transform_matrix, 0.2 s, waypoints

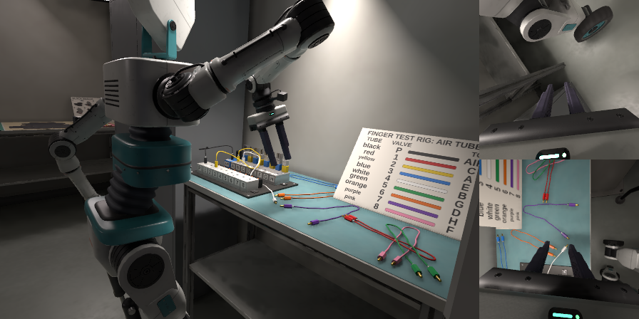R 403 -205 1015, 27 -22 -94, -95 6 -29, 49. L 63 372 513, 49 -19 -85, -77 36 -52, 30. Base. Camera -250 -860 1207, 58 78 -21, 81 -59 5
right matrix: -0.126 -0.954 0.272 0.403 -0.973 0.065 -0.223 -0.205 0.195 -0.293 -0.936 1.015; gripper: 0.049
left matrix: -0.411 -0.772 0.486 0.063 -0.911 0.364 -0.193 0.372 -0.028 -0.522 -0.853 0.513; gripper: 0.030
base: 0.000 0.000 0.000

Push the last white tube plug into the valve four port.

right matrix: -0.174 -0.971 0.164 0.406 -0.933 0.109 -0.342 -0.206 0.314 -0.212 -0.925 1.005; gripper: 0.050
left matrix: -0.411 -0.771 0.487 0.064 -0.911 0.364 -0.192 0.372 -0.029 -0.522 -0.852 0.513
